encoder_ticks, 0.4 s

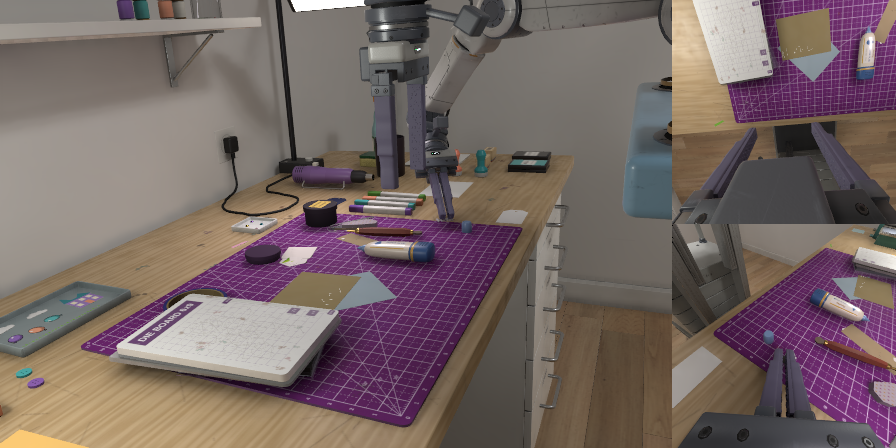R joints 28 80 60 26 87 21, 671 -271 30, -38 69 -62, 87 49 1, 4. L joints -7 13 130 0 37 6, 591 149 216, 0 0 -100, 0 -100 0, 80. Torso joints 710. Camera 357 762 367, 45 -84 -31, -89 -45 -8
2362,2961,2726,2341,3039,2281,4,1973,2199,3527,2049,2466,2122,80,710

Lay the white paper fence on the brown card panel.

2352,2940,2750,2349,3035,2286,6,1973,2199,3527,2050,2465,2122,80,710
